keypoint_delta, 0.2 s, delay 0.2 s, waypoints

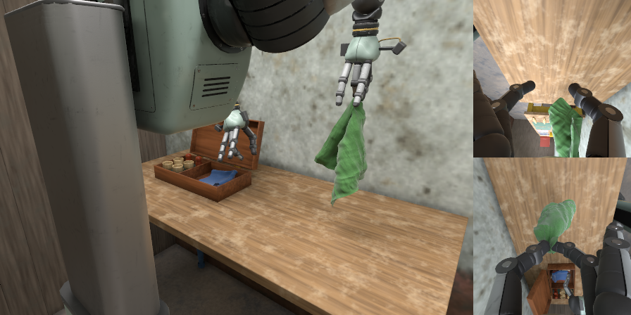R 324 103 796, 5 100 5, -66 7 -75, 0, tips 0 -12 143, 23 85 143, 0 4 143, -23 77 145. L 28 306 948, 31 91 -28, 66 0 75, 49, tips 0 34 145, 23 -103 129, 0 -33 146, -23 -101 131. Base. Camera 520, -1 32 95, 100 2 0

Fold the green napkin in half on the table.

R480499508490501492489499493t500517492i500503497m500480489r500500500 L497509505510495498504496491t500500500i500500500m500500500r500498498 B500500500
